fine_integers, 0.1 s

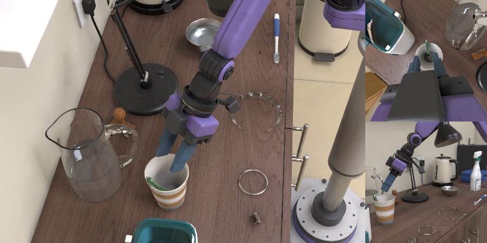R 459 366 162, 37 39 -84, 73 -69 0, 36. Camera 317 865 980, 13 -58 -80, -99 -15 -5
45886,36554,16170,-25864,-11143,-7571,3576

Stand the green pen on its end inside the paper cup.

44595,35161,19688,-25873,-11149,-7557,3576
